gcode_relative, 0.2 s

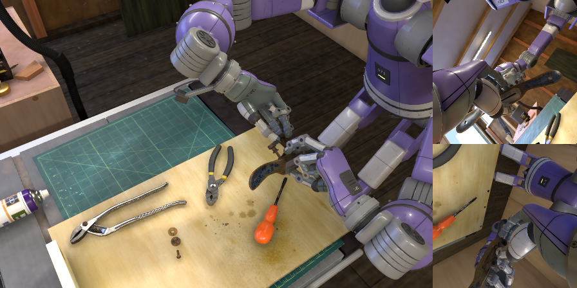R 511 104 1066, -4 93 -37, -86 -22 -46, 21, tips 15 28 124, 24 65 125, 6 65 125, -10 40 66. L 521 164 1052, 26 -84 -49, 25 54 -80, 24, tips 14 -29 124, 23 -66 125, 5 -71 125, -10 -43 55. Camera 892 459 1618, -37 -55 -75, -84 55 1

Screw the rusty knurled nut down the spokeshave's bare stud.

T1 G91 G1 X-0.5 Y0.0 Z-0.5 A-0.7 B-22.1 C9.3 S21.7
T2 G91 G1 X0.0 Y-0.1 Z0.0 A0.0 B0.0 C0.0 S9.0
